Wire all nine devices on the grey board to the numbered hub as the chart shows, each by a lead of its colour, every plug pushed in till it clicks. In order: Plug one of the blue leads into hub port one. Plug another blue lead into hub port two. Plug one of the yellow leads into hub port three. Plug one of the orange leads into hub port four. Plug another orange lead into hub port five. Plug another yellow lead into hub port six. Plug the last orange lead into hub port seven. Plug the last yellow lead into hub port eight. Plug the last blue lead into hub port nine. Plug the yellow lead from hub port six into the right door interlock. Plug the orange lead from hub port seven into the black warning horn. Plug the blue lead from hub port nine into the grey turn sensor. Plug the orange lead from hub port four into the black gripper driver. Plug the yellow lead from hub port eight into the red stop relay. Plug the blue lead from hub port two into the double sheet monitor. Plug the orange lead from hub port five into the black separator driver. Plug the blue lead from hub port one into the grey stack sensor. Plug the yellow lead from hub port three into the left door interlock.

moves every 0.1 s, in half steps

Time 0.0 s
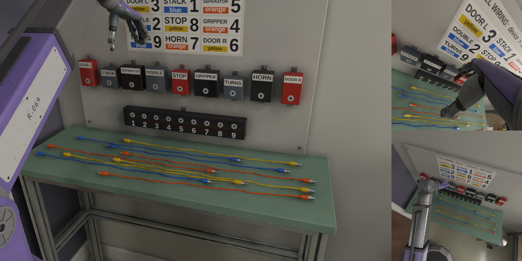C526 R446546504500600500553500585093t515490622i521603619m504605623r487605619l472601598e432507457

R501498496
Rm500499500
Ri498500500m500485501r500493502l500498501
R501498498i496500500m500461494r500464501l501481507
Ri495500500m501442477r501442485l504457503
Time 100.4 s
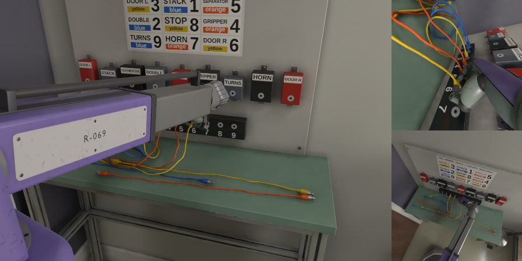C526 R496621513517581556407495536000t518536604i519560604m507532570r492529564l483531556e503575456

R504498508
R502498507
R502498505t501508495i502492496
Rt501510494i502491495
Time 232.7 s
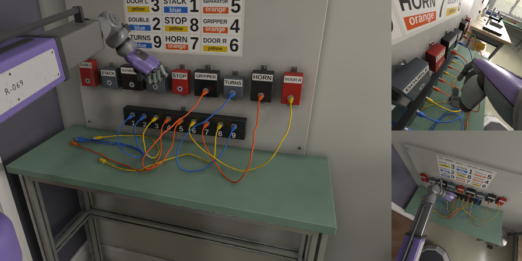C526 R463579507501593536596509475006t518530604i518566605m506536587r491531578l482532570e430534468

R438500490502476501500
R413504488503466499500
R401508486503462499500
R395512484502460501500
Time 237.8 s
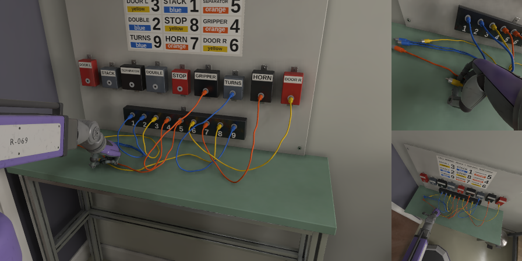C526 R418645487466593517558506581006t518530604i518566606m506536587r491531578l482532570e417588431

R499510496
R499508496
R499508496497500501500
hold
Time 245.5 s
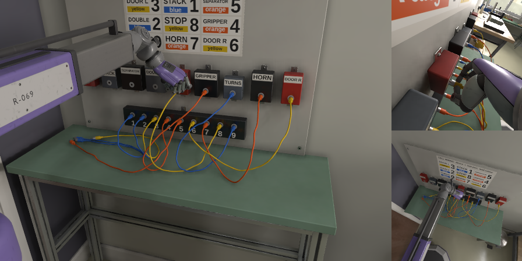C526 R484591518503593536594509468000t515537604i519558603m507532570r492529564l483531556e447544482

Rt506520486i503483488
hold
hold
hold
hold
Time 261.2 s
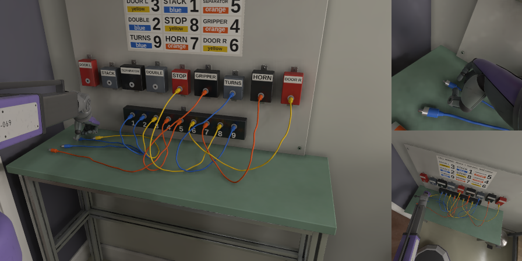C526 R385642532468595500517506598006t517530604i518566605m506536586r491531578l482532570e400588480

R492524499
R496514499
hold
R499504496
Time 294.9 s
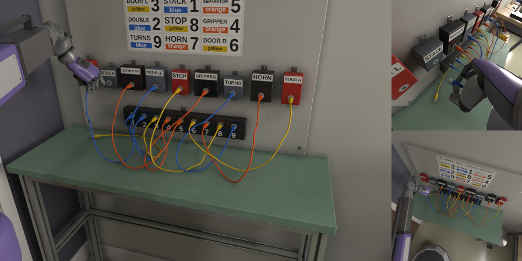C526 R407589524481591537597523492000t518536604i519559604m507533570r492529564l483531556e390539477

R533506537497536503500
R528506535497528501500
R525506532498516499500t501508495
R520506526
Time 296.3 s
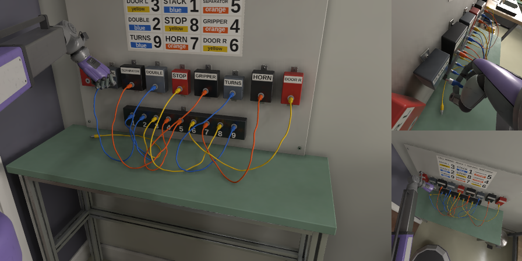C526 R414591534487591539594523475000t518536604i519559604m507533570r492529564l483531556e394541493

R506500508499502502500
R505498510
R505498510
R505498510
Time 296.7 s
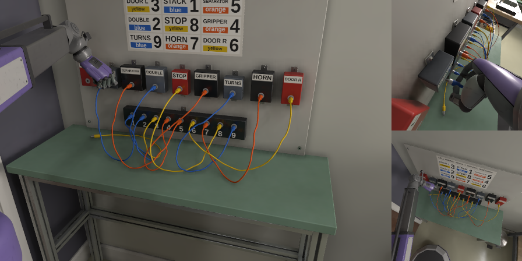C526 R415591536487592538593524474000t517536604i519559604m507533570r492529564l483531556e395541496

hold
Rt501507496i502491494
Rt501509495i502489493
Rt502510494i503488492
Rt502512493i503487491
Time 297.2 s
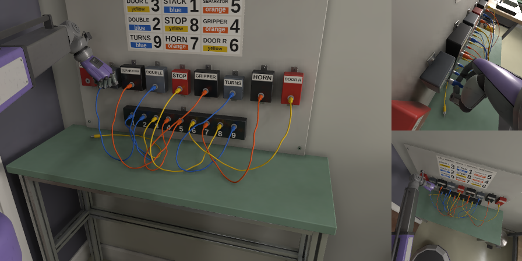C526 R415591537487591538593524474000t517536604i519559604m507533570r492529564l483531556e395541496

Rt502513492i503486490
Rt502514492i503485490
hold
hold
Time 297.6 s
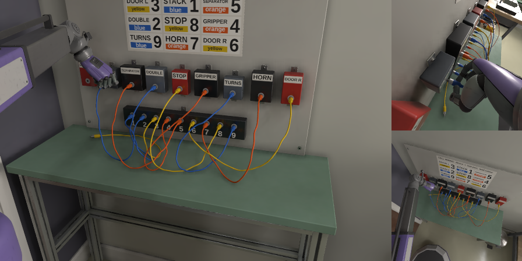C526 R415591537487591538593524474000t517536604i520558603m507533570r492529564l483531556e395541496

R501496504t503517489i503483487
R501496509t503518488i503482486
R502498513t503519488i504481486
R503498516
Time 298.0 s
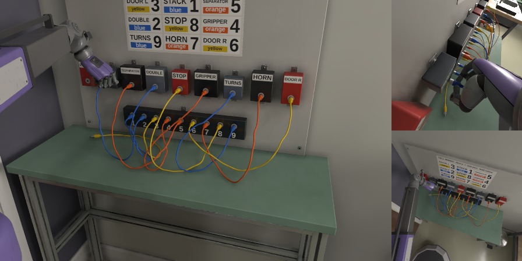C526 R415591537487591538593524474000t517537604i519558603m507533570r492529564l483531556e395541497

R502498518
R502500518
R503502514
hold
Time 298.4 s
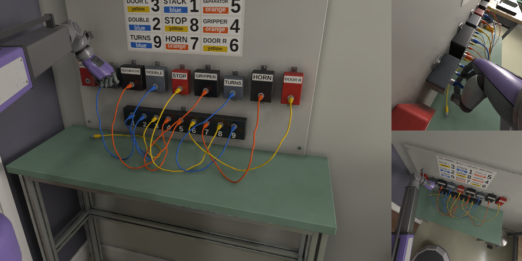C526 R416591539487591538593524473000t515537604i519558602m507533570r492529564l483531556e396541499

Rt505519487i504482487
hold
R501500509500500500500
hold
hold
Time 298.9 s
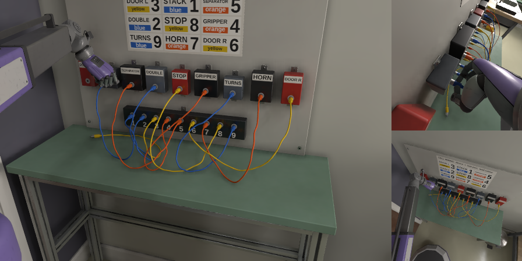C526 R416591539488591539593524473000t515537604i519558603m507533570r492529564l483531556e396541499

R502500501
Rt506519487i504482488
hold
R501498503500500500500
R503498499
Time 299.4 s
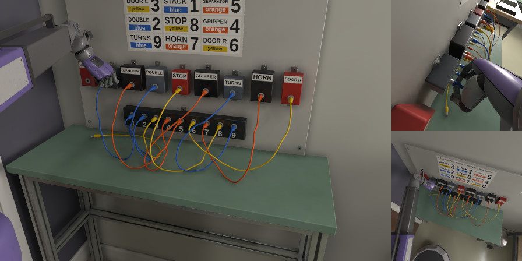C526 R416591539488591539593524473000t516537604i519557603m507533570r492529564l483531556e396541498

hold
Rt505520485i504483488
hold
R501498498
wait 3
Rt504517488i503486491
Rt501507496i501494497r500500499l500500501
Rt500499500i500501500r500499500l501500500
Rr499500500l501500500
Rr500500499l501500500
Rt501499499i500500499r500501500l500500501
Rt501497499i500502500l500500501
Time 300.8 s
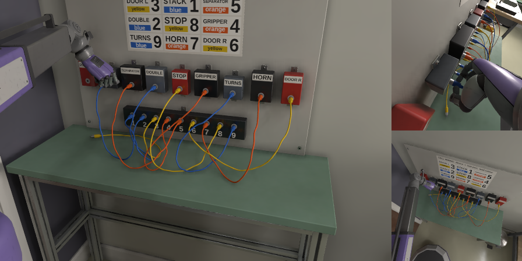C526 R416591539488591539593524473000t517535605i519559603m507533570r492528564l483531556e396541498

Rt500493499i499506501m500500503r500500503l500500502
Rt500493500i499508502m500501510r499501507l499501505
Rt500497500i499505502m500501507r499501506l499500506
R501496496m499502510r499502508l500500509
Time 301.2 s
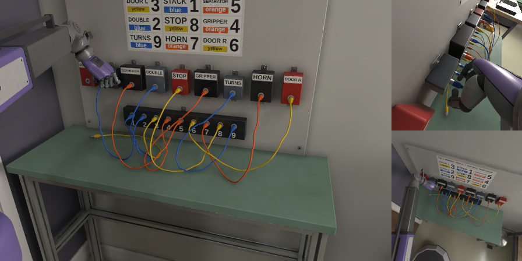C526 R416591539488591539593524473007t517528604i518567605m507533578r492529570l482532561e396541498

R494488487m499503508r500502507l500501507
R483478475500498500500t500501500i500499500m500501503r500501503
R469472463500490500500m500501503r500501503
R459472455501482498500m500501503l500500504
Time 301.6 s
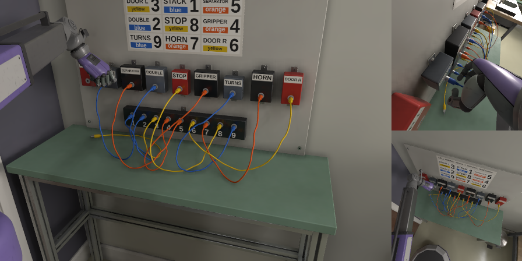C526 R412588535487591538594524476007t517529604i518566605m506535583r491531576l482532567e393538494

R458478464503472497500m500501503
R462482480503464497500m500501502
R464484494503462499500
R464486500504462499500
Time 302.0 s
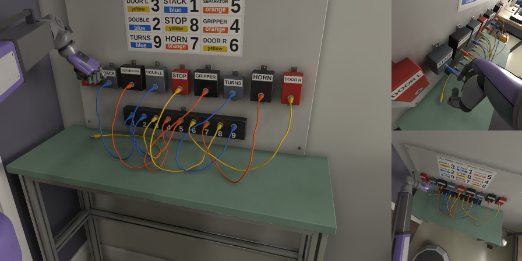C526 R403584530480591536598522498007t517529604i518566605m506536586r491532579l482532570e388536484

R464488500504460499500
R465490498505460498500
R461492497503460497500
R460496494503462497500
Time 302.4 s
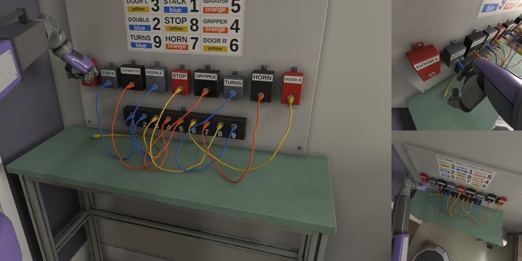C526 R395583530472591531594520526007t517529604i518566605m506536586r491532579l482532570e387535479

R458500493504462499500
R460504492504462499500
R462512493504460499500
R464520494505460498500
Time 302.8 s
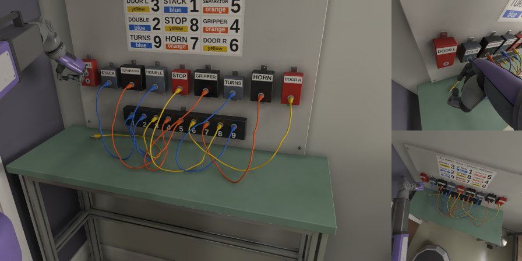C526 R386584529465590525584518552007t517529604i518566605m506536587r491532579l482532570e385537474

R470526494505460498500
R476530496503462499500
R482536498503462499500
R485538499504462499500
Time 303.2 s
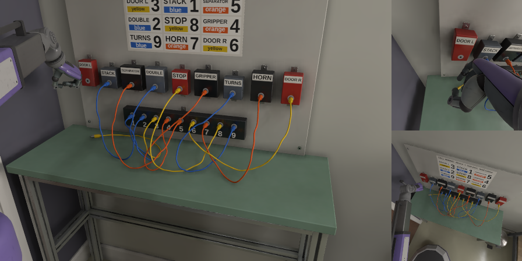C526 R380591529461591516566515574007t517529604i518566605m506536587r491532579l482532570e387543472

R491540501505462498500
R495542502505460498500
R497542503503460499500
R499542502503462499500
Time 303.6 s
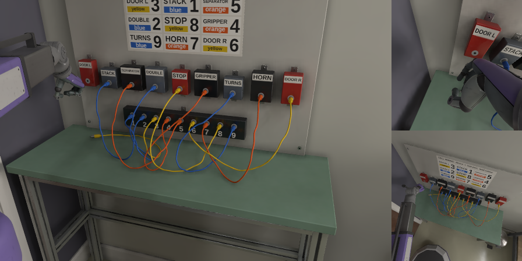C526 R379600529460591507543512590007t517529604i518566605m506536587r491532579l482532570e392552474

R501542503504462499500
R504542501505462498500
R505542504503462497500
R505542504503462497500
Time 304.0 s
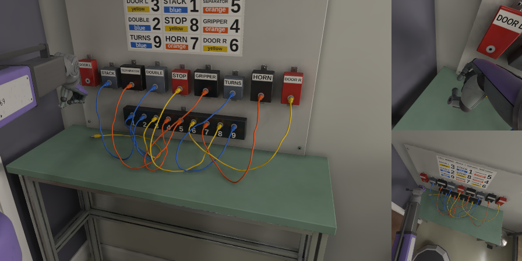C526 R379609530461592499517509598007t517529604i518566605m506536587r491532579l482532570e398560477

R509542503503460499500
R512542502503462499500
R523554506503470499500
R537568509503480499500
